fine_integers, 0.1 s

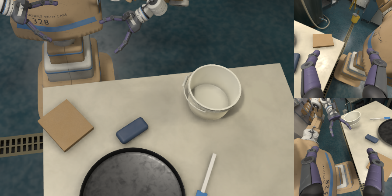R 280 19 463, 2 83 -55, 92 -23 -31, 126, tips 0 -74 146, 0 74 147. L 281 236 341, 16 -84 -51, -90 -34 27, 126, tips 0 72 146, 0 -71 147. Camera 1212 210 1529, -46 10 -88, 14 99 4
27976,1862,46254,-18682,-12325,-6871,12610,0,-7437,14613,0,7361,14675,28113,23560,34087,19255,-11273,8301,12610,0,7235,14585,0,-7136,14662

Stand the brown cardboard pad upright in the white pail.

28004,1888,46250,-18666,-12327,-6876,12610,0,-7436,14613,0,7360,14675,31587,21425,32346,18878,-9637,7649,12610,0,7227,14589,0,-7194,14630
